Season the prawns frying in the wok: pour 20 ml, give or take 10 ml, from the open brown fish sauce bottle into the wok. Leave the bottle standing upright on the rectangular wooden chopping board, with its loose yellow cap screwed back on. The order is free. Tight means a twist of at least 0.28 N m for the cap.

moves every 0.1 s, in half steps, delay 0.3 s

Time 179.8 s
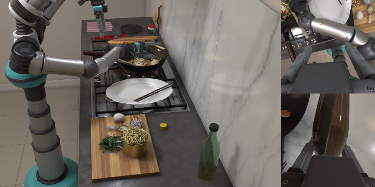C533 R526697667592516535514401508054e437683588 L453655629511599500499500400080e406608680

R489486509547508520500
R491480507545508520500
R496480497545508520500
R504478481545510520500e502504488
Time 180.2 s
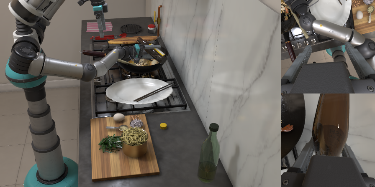C533 R525699668592515535525407475054e435688589 L454655629511599500499500400080e406609681

R510478466541510523500
R516474455542510525500
R518476449542510527500
R509480442540506529500
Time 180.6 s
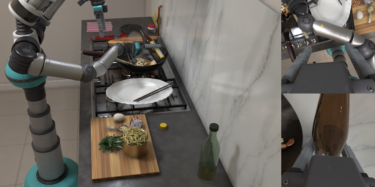C533 R525695666592518534536426443054e434689589 L453655629511599500499500400080e406608680

R494488436536498532500
R468502428530486530500
R442512425522476527500
R426520427515468524500
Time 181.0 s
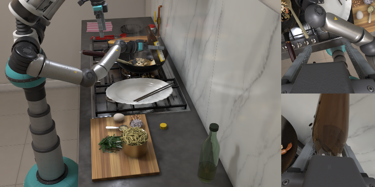C533 R527691654589527536545456422054e436691581 L453655629511599500499500400080e406608681

R420522432513464522500
R418524432513464522500
R418524430511464521500
R420524428511464519500
